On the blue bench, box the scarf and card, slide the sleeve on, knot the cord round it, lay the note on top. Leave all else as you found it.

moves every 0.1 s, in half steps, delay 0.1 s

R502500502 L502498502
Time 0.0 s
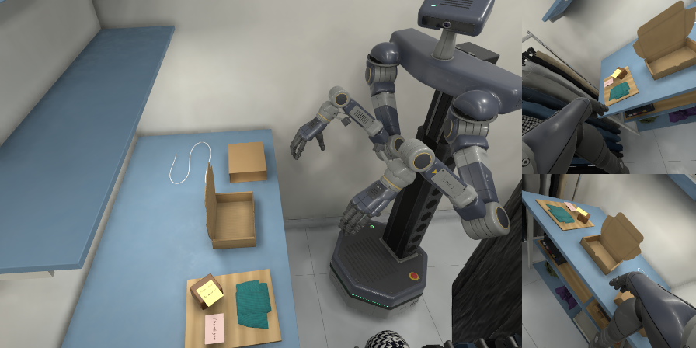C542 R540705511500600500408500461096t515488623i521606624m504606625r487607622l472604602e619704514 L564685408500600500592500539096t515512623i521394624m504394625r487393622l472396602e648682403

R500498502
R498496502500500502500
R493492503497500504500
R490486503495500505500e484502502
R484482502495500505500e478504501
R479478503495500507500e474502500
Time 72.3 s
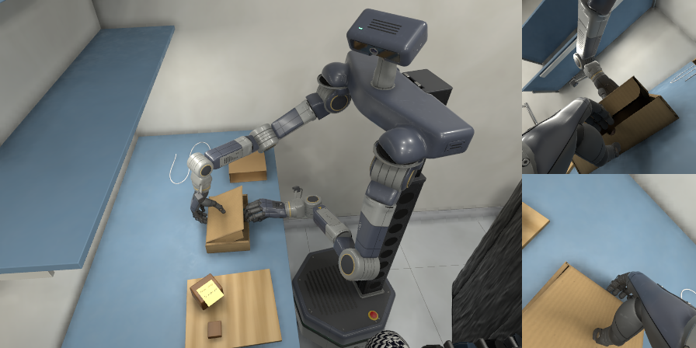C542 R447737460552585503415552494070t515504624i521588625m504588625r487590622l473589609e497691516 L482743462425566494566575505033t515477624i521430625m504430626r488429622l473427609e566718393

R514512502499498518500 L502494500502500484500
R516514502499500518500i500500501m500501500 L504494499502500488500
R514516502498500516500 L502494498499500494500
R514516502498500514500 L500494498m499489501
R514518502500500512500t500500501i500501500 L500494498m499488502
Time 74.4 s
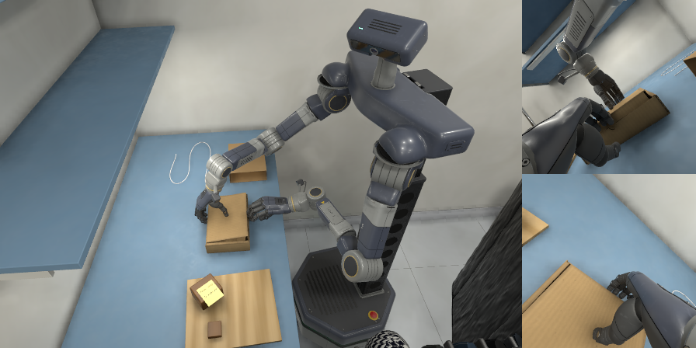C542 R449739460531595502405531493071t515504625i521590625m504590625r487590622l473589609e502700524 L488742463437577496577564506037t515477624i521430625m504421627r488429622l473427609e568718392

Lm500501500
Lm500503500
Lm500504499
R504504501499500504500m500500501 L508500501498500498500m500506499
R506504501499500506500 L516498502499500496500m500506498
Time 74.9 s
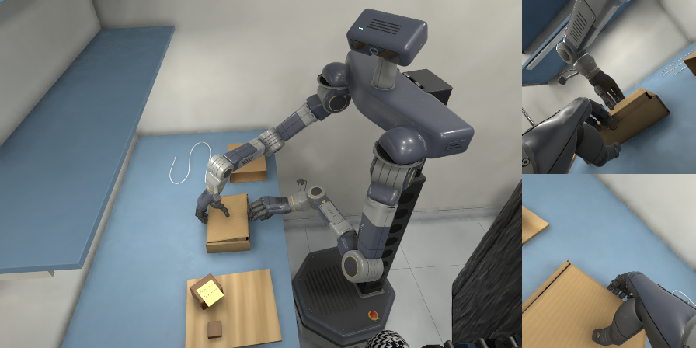C542 R449740460531595502405531493073t515502625i521590625m504590625r487590622l473589609e503701524 L488741463437577496577563506037t515477624i521430625m504422627r488429622l473427609e568718392

R506506501501500508500t501501499 L520492503501500494500m500505499
R506506501501500510500 L522488501501500492500
R506506501499500510500t501502499m500500499 L520482501501500492500
R506506501498500512500t500503500 L516472502501500492500m500501500
R506506501500500514500 L512466502501500492500
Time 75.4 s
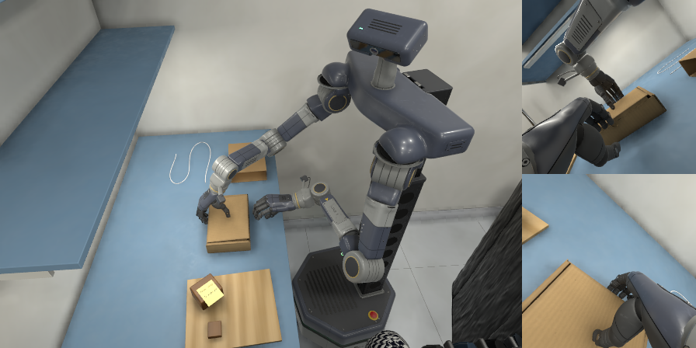C542 R450741460525597502403525493073t515502624i521590625m504590626r487590622l473590609e505703525 L493739463442581496581558506033t515477624i521430625m504429625r488429622l473427609e569718391

R506508501500500512500t500503501 L510462501499500492500
R504508501499500508500 L506472501499500494500
Rt501503501 L504488501501500496500
hold
hold
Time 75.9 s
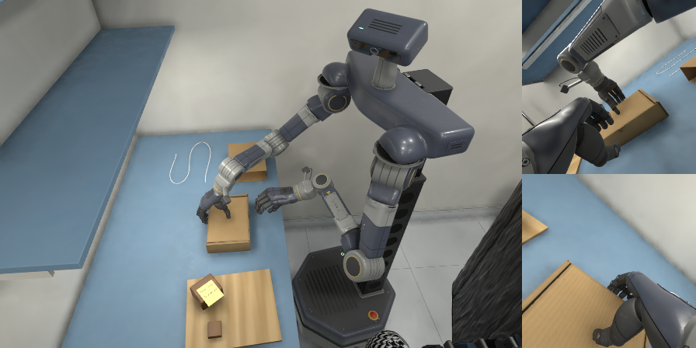C542 R450741460517598501402517493072t515503624i521590625m504590625r487590622l473590609e507705527 L495732463447585496585553506033t515477624i521430625m504429625r488429622l473427609e569719393

R502504502r500501500l499502499 L498498500502500502500t500502500i500498500m500498500r500498500l500498500
R500494502t501493500i500509500m500509500r500509500l500508497 L479492503510500503500t500510500i500490500m500490500r500490500l500489500e508504503
R493482505498500498500t501483498i500516499m500517500r500514500l499513494 L461488505520500505500t500518500i500482500m500482500r500482500l500484500e511506508
R489464521484496482500t500483498 L453486505525500506500t500524500i500476500m500476500r500478500l500481497
R487452536471494464500t500490498r500508500l499509495e480478527 L453484505525500506500t500523500i500477500m500475500r500478500l500482494
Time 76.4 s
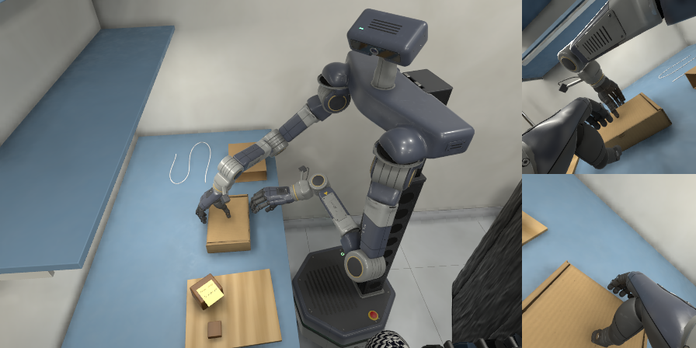C542 R449739460518598501402518493086t516497624i521598625m504598625r487598622l473596607e506705527 L491730464446584503584554510051t515486624i521420625m504420626r488419622l473417610e571720394

R486448544464492454500m500502500r500505500 L454484508523500505500t500519499m500481500r500485500l500486494
R486450544464492454500t500501500 L454484508523500505500i500493499r500491500
R489458535471492462500 L455486506525500506500i500496499r500494500l499494497
R495470523480494473500 L457486504523500505500
R501484510490498486500 L475490503514500504500
